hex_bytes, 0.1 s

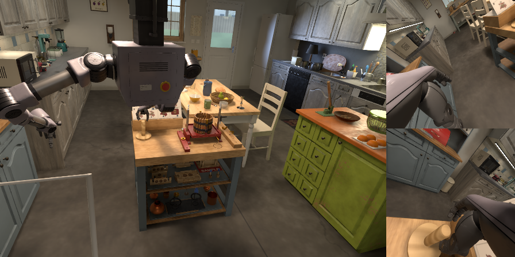R -340 750 1667, 0 100 0, -97 0 25, 53, tips 14 13 125, 24 81 126, 5 81 125, -11 40 66, -27 38 59. L -764 702 1165, 0 100 0, 42 0 -91, 96, tips 15 12 123, 26 -105 124, 5 -106 125, -16 -106 122, -40 -102 103. Base. Camera 1653, 3 43 90, 100 -7 0

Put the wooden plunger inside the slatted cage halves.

800800857800800800735800800800800800800800800800800800800800800800800800800800800800000800800800800800800800800800800800800800800800800800800
